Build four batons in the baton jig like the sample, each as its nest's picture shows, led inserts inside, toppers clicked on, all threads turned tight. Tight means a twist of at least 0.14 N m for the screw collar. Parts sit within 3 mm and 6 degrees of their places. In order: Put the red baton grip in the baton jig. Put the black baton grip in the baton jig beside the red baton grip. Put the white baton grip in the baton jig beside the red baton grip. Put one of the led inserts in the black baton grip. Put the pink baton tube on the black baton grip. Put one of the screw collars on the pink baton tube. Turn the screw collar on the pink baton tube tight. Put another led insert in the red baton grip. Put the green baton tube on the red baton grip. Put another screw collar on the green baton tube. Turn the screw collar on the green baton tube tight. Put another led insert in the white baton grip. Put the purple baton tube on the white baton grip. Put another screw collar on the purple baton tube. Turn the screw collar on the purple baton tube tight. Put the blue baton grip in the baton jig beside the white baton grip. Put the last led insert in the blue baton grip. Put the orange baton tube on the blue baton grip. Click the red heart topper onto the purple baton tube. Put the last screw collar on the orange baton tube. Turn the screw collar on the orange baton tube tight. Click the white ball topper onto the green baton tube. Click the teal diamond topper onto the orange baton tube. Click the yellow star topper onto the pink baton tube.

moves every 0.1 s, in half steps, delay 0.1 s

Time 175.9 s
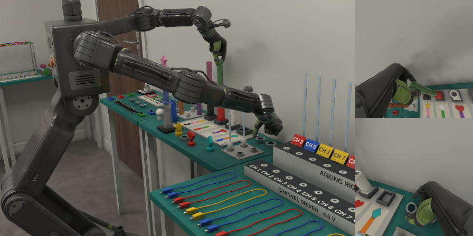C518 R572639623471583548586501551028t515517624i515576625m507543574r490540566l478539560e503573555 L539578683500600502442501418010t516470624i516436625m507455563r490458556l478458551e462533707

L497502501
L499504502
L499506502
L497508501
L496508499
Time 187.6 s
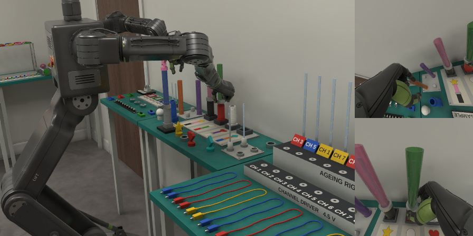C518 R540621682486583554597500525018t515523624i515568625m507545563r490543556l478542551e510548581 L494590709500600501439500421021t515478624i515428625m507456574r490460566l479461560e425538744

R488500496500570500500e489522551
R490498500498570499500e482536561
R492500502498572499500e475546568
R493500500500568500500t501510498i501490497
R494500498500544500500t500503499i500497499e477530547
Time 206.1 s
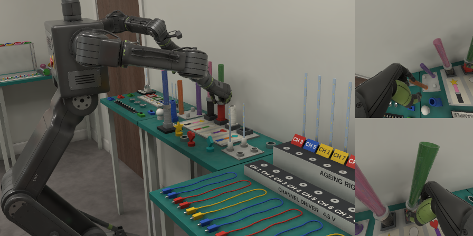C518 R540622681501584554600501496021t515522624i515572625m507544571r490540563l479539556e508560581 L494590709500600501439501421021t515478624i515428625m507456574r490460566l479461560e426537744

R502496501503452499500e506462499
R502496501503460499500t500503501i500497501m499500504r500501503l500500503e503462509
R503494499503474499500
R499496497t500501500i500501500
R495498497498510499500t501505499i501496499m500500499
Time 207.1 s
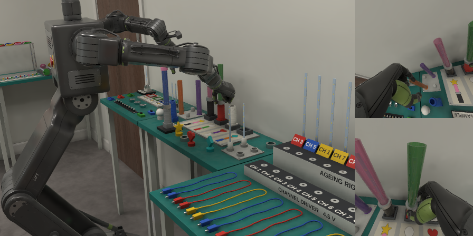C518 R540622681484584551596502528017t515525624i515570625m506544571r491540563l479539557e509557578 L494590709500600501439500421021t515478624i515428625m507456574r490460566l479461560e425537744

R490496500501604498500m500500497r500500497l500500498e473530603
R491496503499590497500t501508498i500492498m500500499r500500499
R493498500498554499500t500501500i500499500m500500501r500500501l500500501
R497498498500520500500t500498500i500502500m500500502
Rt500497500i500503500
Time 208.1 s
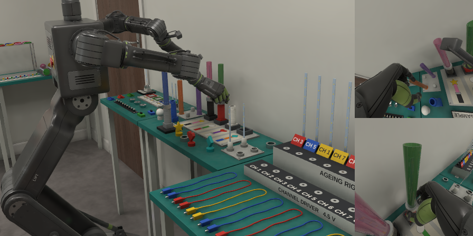C518 R539622681529584546585501447022t514521624i515573625m506544569r490540561l479540555e502565598 L494590709500600501439500421021t515478624i515428625m507456574r490460566l479461560e425537744

Rt501499500m500500502r500500502l500500501
R499498497500502500500i500501500m500500503l500499502
Rt501499500m500500503r500500502l501499503
R497498498500500500500r500500502l500500502
R499498497500476500500m500500502r500500502l500500502
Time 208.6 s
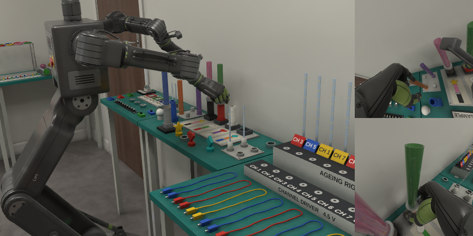C518 R539622681529584546584500446023t515521624i515574625m506544572r490540563l478539557e502565598 L494590709500600501439500421021t515478624i515428625m507456574r490460566l479461560e425537744

R505498496500438500500e527482429
R509498494500408500500r500500501
R509498494501396503500e527466409
R505498496502408501500e518460439
R503492499503432499500
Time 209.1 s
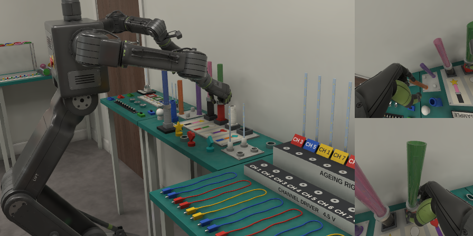C518 R539623681497585553600502503024t515520624i515574625m506544574r490540566l478539559e508561581 L494590709500600501439500421021t515478624i515428625m507456574r490460566l479461560e426537744

R502494501501450498500
R503494499500458500500t500504500i500496500
R503494499502472501500
R503494499503488499500i500496500
R495500497500510500500t500500501i500499500
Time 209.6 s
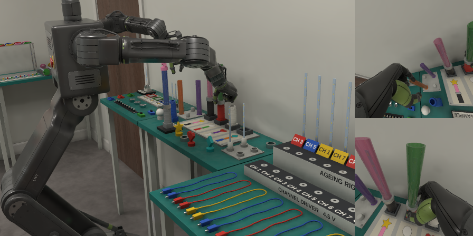C518 R540622681474584548589502546021t515522624i515572625m506544574r490540566l478539559e510551580 L494590709500600501439500421021t515478624i515428625m507456574r490460566l479461560e425537744

R493500495498528499500t500505499i500494499m500500499r500500499l501500499
R493498495500538500500t501511498i501489498m500500497r500500497l501500497
R492498497500552500500t501513497i501487497
R491498499500576500500t502513497i502486497m500500497r500500497l501500497e488544531
R490498500501594498500m500500497r500500497l501501497e482538565
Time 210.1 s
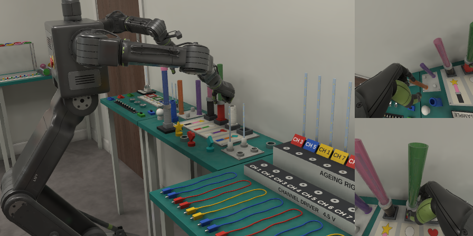C518 R539622681487584552597502522017t515524624i516570625m506544572r490540563l479539557e509558578 L494590709500600501439500421021t515478624i515428625m507456574r490460566l479461560e425537744

R490496500499604497500t502513497i501486497m500500497e470534599
R491496503498592499500t501508498i500492498m500500499r500500499l500500499e464528601
R492498502500554500500t500501500i500499500m500500502r500500501l500499501e475514568
R497498498500504500500t500498500i501502500r500500502
R505498493500450500500t500497500i500503500l500500501
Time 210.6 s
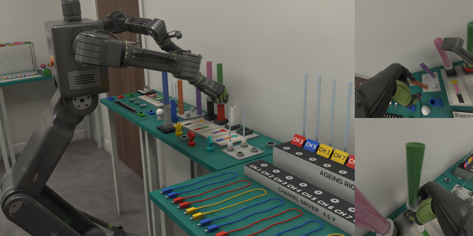C518 R539622682528584547585501448018t514524624i515570625m506544569r490540561l479539555e503565598 L494590710500600501439500421021t515478624i515428625m507456574r490460566l479461560e425537744

R508498491500414500500i500502500l500500501e532476405
R507500493499398502500e528464407
R506498499500402500500e518462435
R504494501503426499500i500501500m500500501r500500501l500500501
R502494501502448501500t501499500m500500502r500500502l500500502
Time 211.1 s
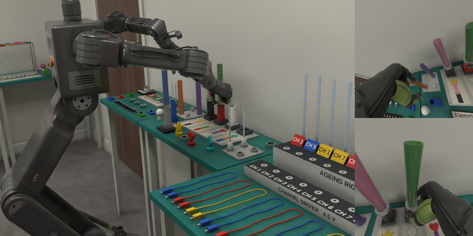C518 R539623681490584553599502515022t514521624i516573626m506544571r490540562l479539556e509559579 L494590709500600501439501421021t515478624i515428625m507456574r490460566l479461560e425537744

R500496500500456500500t500502501i499498500m500500503r500500503l500500503
R502494501501468498500t501502500i500497499
R503494499503484499500t501508499i501492499m500500499r499500500l500501500
R497498498500506500500t501513497i501487497m500500497r500500497l501500497
R493498495500526500500t501514497i501486497m500500497r500500497l501501497
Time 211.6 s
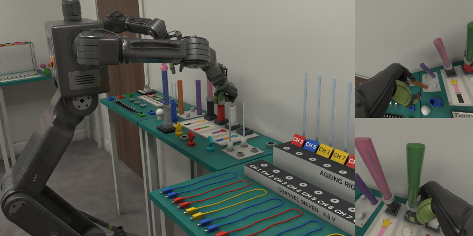C518 R540622681473584547588501548019t515523624i516571625m506543573r490540565l478539559e510551579 L494590709500600501439500421021t515478624i515428625m507456574r490460566l479461560e425537744

R493498495500536500500m500500497r500500497
R493500495500546500500m500500497r500500497l501501498
R491500499500570500500m500500497l500500498e489542526
R490498500500592500500m500500497r500500497l500500498e482540561
R490498500501604498500e473538595
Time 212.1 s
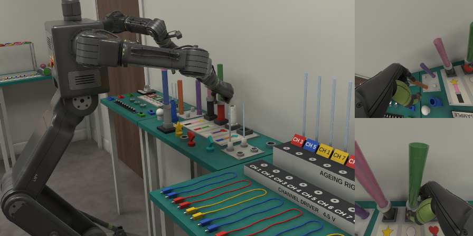C518 R539622681493584554599502510017t515524624i515569625m506544568r490540561l479540555e508560579 L494590709500600501439500421021t515478624i515428625m507456574r490460566l479461560e425537744

R489498502498598499500t501509498i501491498l500500499e464530609
R490498500498562499500t500503500i500497500m500500501r500500501l500500501e472516575
R497498498498516499500t500499500i500501500
R503500495500460500500t500497500i500503500
R507498493499418502500e531478410
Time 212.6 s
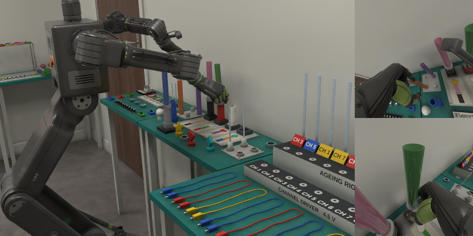C518 R539622682528584547586500449019t514523624i515571625m506544567r490540560l478540554e503566597 L494590710500600501439500421021t515478624i515428625m507456574r490460566l479461560e425537744

R507500493499400502500e530466404
R507498497502400501500t501499500m500500503r500500502l500500501e521460427
R503496499502420501500
R502492501503444499500t501499500i500501500m500500504r500500503l501499502
R500496500500454500500m500500504l501499503
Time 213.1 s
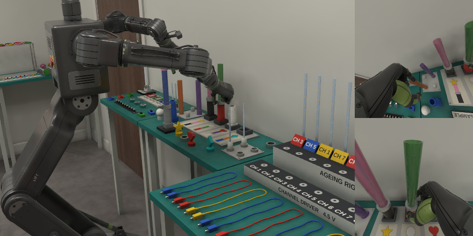C518 R539623681488584553598502519023t515521624i515573625m506543569r491540561l478540555e509558578 L494590709500600501439501421021t515478624i515428625m507456574r490460566l479461560e425537744

R503496499500466500500t500505500i500496500m500500504r500500504l500499504
R504492501503482499500t500504500i500496500l500500503
R498498496501500498500t500504500i500496500
R493498495500522500500
R493498495500536500500t501507499i501492499m500500498r500501498l500500498
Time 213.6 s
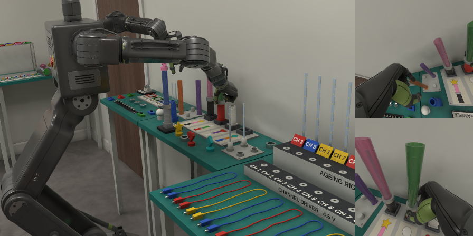C518 R540622681474584548588501547020t515523624i515572625m506543574r491540566l479539560e510552579 L494590709500600501439500421021t515478624i515428625m507456574r490460566l479461560e425537744

R495498497500544500500t501512497i502487497m500500497r500500497
R494500498500564500500t501513497i501487497m500500497l501500497e491538520
R490498500500588500500t501514497i501486497m500500497r500500497l501501497
R489496502501602498500m500500497r500500497e476538588
R489498502499602497500t502511498i501489498e464530611
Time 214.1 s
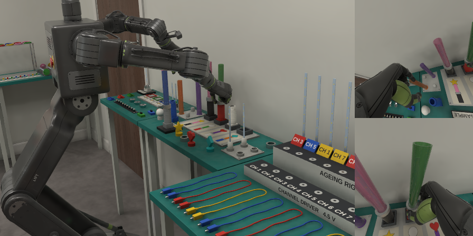C518 R539622681501584554600502495017t514525624i515570625m506543570r491540563l479539556e508562582 L494590709500600501439500421021t515478624i515428625m507456574r490460566l479461560e425537744

R492498502498570499500t501504499i500496499m500500501r500500501l500499500
R494498498500530500500t500499500i500501500m500500502r500500502l500499501
R499498494500510500500t500497500i500503500
Rt501497500l500500501
hold
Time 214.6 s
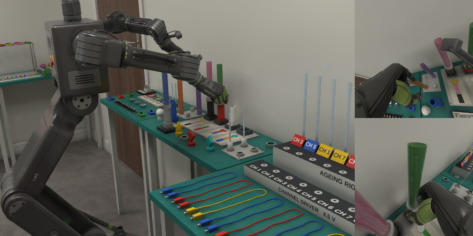C518 R539622681529584546585501447019t514523624i515571626m506543570r491540563l479539556e502566598 L494590710500600501439500421021t515478624i515428625m507456574r490460566l479461560e426537744

hold
R497498501
Rm500500501r500500501
Rt500499500i500501500m500500502r500500502l500500502
Rm500500503
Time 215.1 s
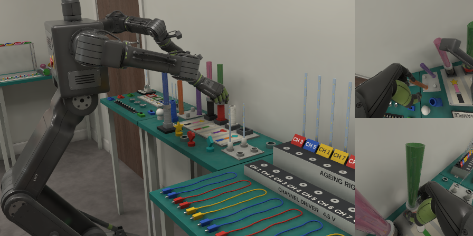C518 R539622682529584546584500446023t515521624i515573626m506543571r491540564l479539557e502566599 L494590709500600501439500421021t515478624i515428625m507456574r490460566l479461560e425537744

R498498499r499500502
Rl500500501
hold
Rm500500501
R501498496500480500500
R505498496500442500500e527484433
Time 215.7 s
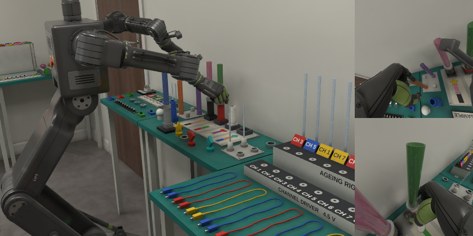C518 R539622682529584546584500446024t515520624i515574626m506543574r490540566l478539559e502566599 L494590709500600501439500421021t515478624i515428625m507456574r490460566l479461560e425537744

R509498494500410500500
R507500493501396503500e528470407
R506498495502406501500e520458433
R506494499503430499500e512460472
R502494501502448501500
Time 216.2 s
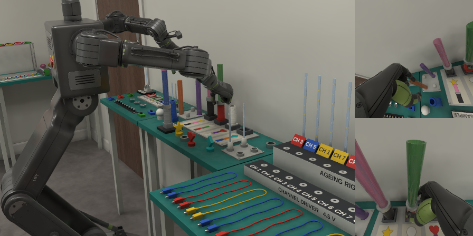C518 R539623681486584552597501523024t515520624i515574626m506543574r490540566l478539559e509559579 L494590709500600501439500421021t515478624i515428625m507456574r490460566l479461560e425537744

R502496501500458500500t501503501i500496500
R503494499501472498500t501504501i500494500e502478508
R501494498501486498500t500504500
R496498495500508500500t500504499i500495499
R493500495500528500500t500509498i501490498m500500497r500501498l501500499
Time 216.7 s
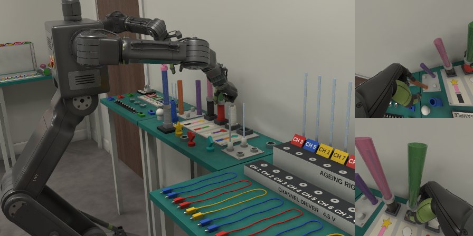C518 R540622682473584547588501547019t515523625i515570626m506543574r490540566l478539559e510552579 L494590709500600501439500421021t515478624i515428625m507456574r490460566l479461560e425537744

R493500495500538500500t501514497i502486496r500500497l501500497
R495500497500552500500t502514497i502486496m500500497e493536507
R492500497500576500500t502515497i501485496m500500497r500500497l501500497
R490498500500596500500i501486497m500500497r500500497e480538567
R489498502500604500500m500500497l500500498e471532602
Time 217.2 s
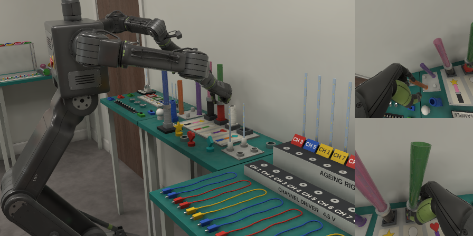C518 R539622681500584554600502497017t515524624i515568625m507543570r490540562l479539556e508561580 L494590709500600501439500421021t515478624i515428625m507456574r490460566l479461560e425537744

R489498502498590499500t501509498i501491498m500500499e464526604
R492498502498554499500t500501500i500498500m500500501r500500501l500500501e473516567
R497498498498506499500t500498500i500501500m500500502
R505498493500452500500t501496500i501503500
R508498491500414500500i501503499e533476404
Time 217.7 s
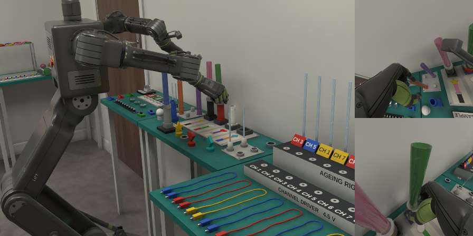C518 R539622682524584548589500455020t514522625i515571626m507543570r490540562l479539556e503567597 L494590710500600501439500421021t515478624i515428625m507456574r490460566l479461560e425538744

R509500494499396502500e529464406
R506498499501402503500t500499500m500500502r500500502l500500501e520460433
R503496499503426499500i499501500m500500503l500500502
R501494503503446499500m500500503r500500502
R502496501502454501500t500504500i499498501m500500503r500501503l500500503
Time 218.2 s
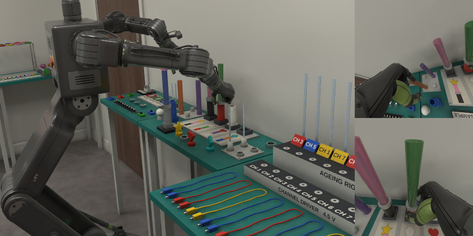C518 R539623681482584551595501531024t515520624i515573625m507543572r490540564l478539557e509559578 L494590709500600501439500421021t515478624i515428625m507456574r490460566l479461560e425537744

R503494499503468499500t500506500i500496500
R501494498501486498500i500495500
R495498497498508499500t500504499
R495498497500528500500t501508498i501491498m500500498r500500498l501500498
R495498497500538500500t501513497i502486497m500500497r500500497
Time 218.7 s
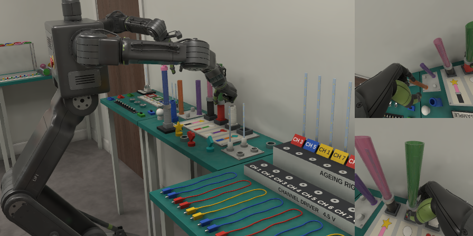C518 R539622681476584548590501543018t515524624i515571626m507543574r490541566l478539560e510553579 L494590709500600501439500421021t515478624i515428625m507456574r490460566l479461560e425537744

R492498497500552500500t502513497i502486496m500500497r500500497l501500497
R491498499500576500500t502514497i502486497m500500497r500500497e487542532
R490498500501596498500m500500497r500500497l501500498e481536570
R489496502499604497500m500500497r500500497l501500498e470534603
R490496500498592499500t501509498i501492498m500500499r500500499l500500499e464526604
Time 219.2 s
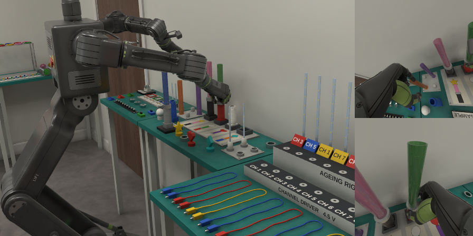C518 R539622681511584553598501478017t515525624i516569625m507543569r490540561l479539556e507563584 L494590709500600501439500421021t515478624i515428625m507456574r490460566l479461560e425537744

R493498500500554500500t500501500i500498500m500500501r500500501l500500501
R497498498500504500500t500498500i500502500m500500502
R505498493500452500500t500496500i500503500
R510498492500414500500e533472406
R509500494499398502500e529464408
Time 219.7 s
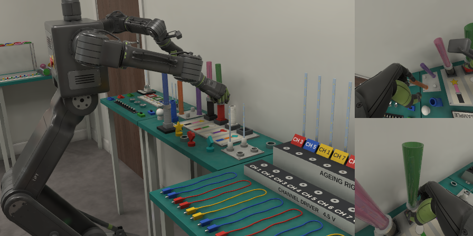C518 R539623682516584552595501470021t514522624i516572625m507543570r490540562l479539556e504566592 L494590709500600501439500421021t515478624i515428625m507456574r490460566l479461560e426537744

R504498498499402502500t500499500m500500501r500500501l500500501e520462433
R502496501503426499500r500500502
R502494501503446499500t501499500i500501500m500500502l500500502
R500496500500454500500t501504500i500497500m499500503r500500503l500500503
R503494499503468499500l500500502
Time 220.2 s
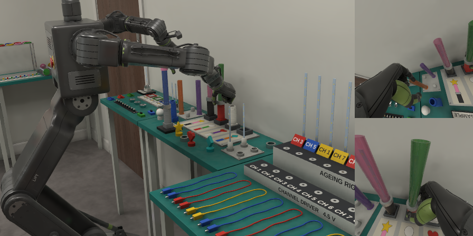C518 R539623681478584549592502539023t515520624i516573625m507543572r490540564l479539558e509557578 L494590709500600501439500421021t515478624i515428625m507456574r490460566l479461560e425537744

R503494499503486499500t501508499i501492499m500500499r500500499l500500499
R497498498500508500500t501513497i501487497m500500497r500500497l501500497
R493498495498528499500t501513497i501486497m500500497
R493498495500538500500t501514497i501486497m500500497r500500497l501501497
R492498497500552500500m500500497r500500497
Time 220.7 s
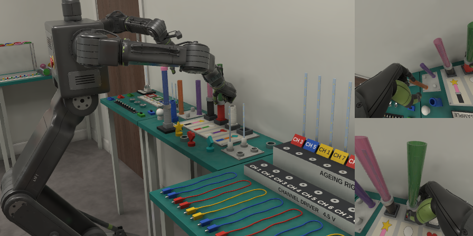C518 R539622681479584550593501536017t515525624i516570625m506543570r491540563l479539556e509555578 L494590709500600501439500421021t515478624i515428625m507456574r490460566l479461560e425537744

R491500499500576500500m500500497l500500498e488540535
R490498500500596500500m500500497r499500497l500500498e481536570
R490498500501604498500e470534599
R490498500498592499500t501508498i501492498r500500499e464526604
R492498502498554499500t500501500i500499500m500500501r501500501l500500501
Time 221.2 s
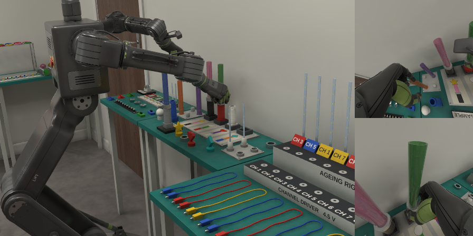C518 R539622682521584550592501461017t514525624i515569625m506543566r490540559l479540553e505566590 L494590709500600501439500421021t515478624i515428625m507456574r490460566l479461560e425537744

R496498499498520499500t500498500i500502500
Rt500496500i500504500r500500501
Rm500500501
Rr500500501
Rt501499500m500500503r500500502l500500502
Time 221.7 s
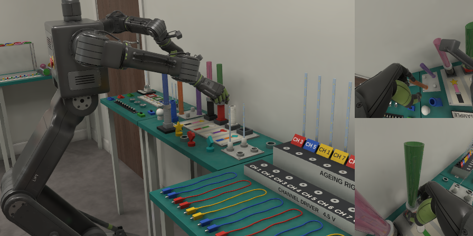C518 R539622681529584546584500446023t514521624i515573625m506543567r491540560l479540554e502567598 L494590709500600501439500421021t515478624i515428625m507456574r490460566l479461560e426537744

Rm500500505r499501503l500500503
Rm500500505r499501503
Rr499500503l500500502
Rt500499500m500501502r500500502l500500502
Rr500500502
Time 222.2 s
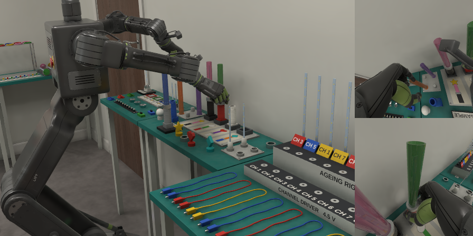C518 R539622682529584545584500447024t515520624i515574626m506543573r490540564l478540558e502567599 L494590709500600501439500421021t515478624i515428625m507456574r490460566l479461560e425538744

hold
Rl501499501
R499498497502492501500
R503498495502456501500
R509496494500418500500e533476406
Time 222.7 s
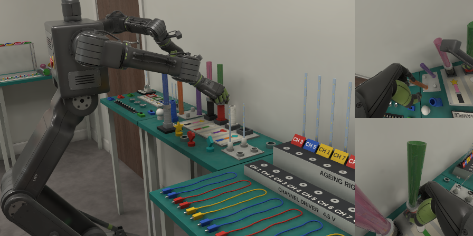C518 R539623682525584548588501452025t515519624i516574626m506544574r490541566l479539560e502567598 L494590709500600501439500421021t515478624i515428625m507456574r490460566l479461560e425538744

R510496492500400500500e531466402
R506498495502400501500e522460423
R504496498502420501500
R503494499503444499500
R502496501501454498500t500501500i499499500
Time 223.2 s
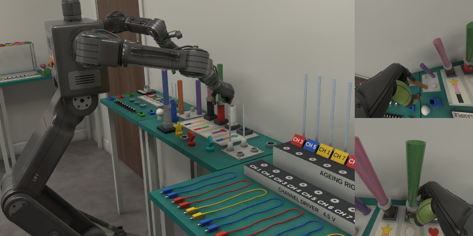C518 R539623681485584552597502525025t515519624i516574626m506544574r490541566l479539560e509559578 L494590709500600501439501421021t515478624i515428625m507456574r490460566l479461560e425537744

R503496499501466498500t500505500i499495500
R503492499503482499500i500495500
R498498496500504500500i500495500
R493500495499526502500i501496499
R493498495499538502500t501507499i501491498m500500498r500500498l500500498
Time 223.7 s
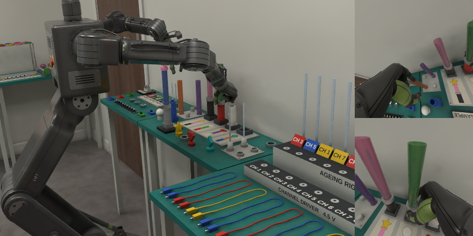C518 R540622681476584549590501544020t515523624i515571626m506544574r490541566l479539560e510553579 L494590709500600501439500421021t515478624i515428625m507456574r490460566l479461560e425537744

R493498495500550500500t502513497i502486496m500500497r500500497
R492500497498574499500t502514497m500500497l501500497e487546530
R490498500501594498500t502515497i501486497m500500497r500500497e482540565
R489496502501604498500i501487497m500500497r500500497l501501497e472534597
R491496503499594497500t501509498i501491498m500500499r500500499l500500499e464528609
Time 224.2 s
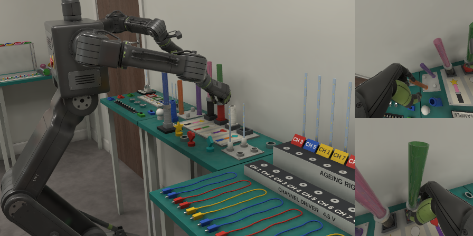C518 R539622681510584553598501480018t515524624i515569625m506544570r490540562l479539556e507564583 L494590709500600501439500421021t515478624i515428625m507456574r490460566l479461560e425537744

R492498502498558499500t501502499i501498499m500500501r500500501l500500501e472514575
R497498498500512500500t500498500i500501500m500500502r500500502
R505498493500456500500t500497500i500503500
R508498491500416500500e533478406
R507498493499398502500e530466404
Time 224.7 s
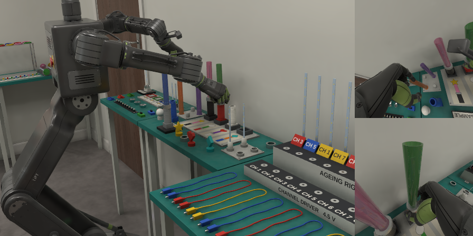C518 R539623682517584551595500468022t515521624i516571625m506544571r490540563l479539557e504567593 L494590709500600501439500421021t515478624i515428625m507456574r490460566l479461560e426537744

R504498498499400502500e521462432
R504496501502422501500
R502496501503444499500i500501500m500500502r500500502l500500502
R502496501503454499500t500502500i499499500m500500503r500500503l500500503
R503494499501468498500t501503500
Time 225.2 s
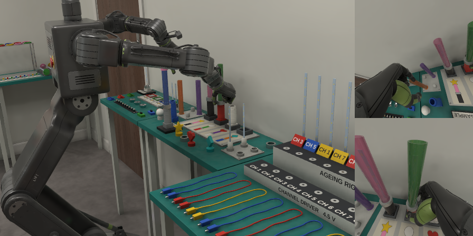C518 R539623681478584550592502539023t514520624i516573625m506544572r490540564l479539558e509558577 L494590709500600501439500421021t515478624i515428625m507456574r490460566l479461560e425537744

R503492499501484498500t501501500i499500500
R495498497500506500500t500502500i500498500
R493500495499528502500t500507499i501492499m500500499r500500499l500500499
R493500495500538500500t501513497i502487497m500500497r500500497l500500497
R494498498500552500500t501513497i501486497l501500497
